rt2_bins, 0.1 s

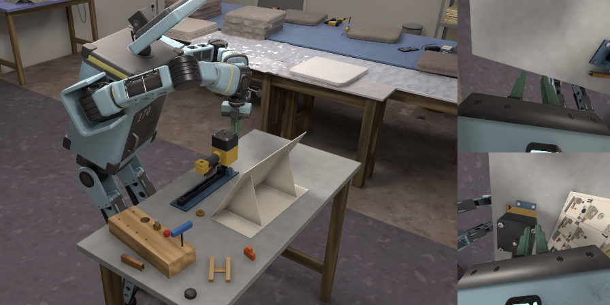R 426 104 199, 1 1 -100, 98 17 1, 8. L 361 338 145, 1 0 -100, -16 -99 0, 29. Base. Camera 998 -1499 1042, -31 82 -48, 93 36 2

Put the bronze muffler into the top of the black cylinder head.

0 128 128 128 128 128 131 254 128 128 128 128 128 128 187 128 128 128
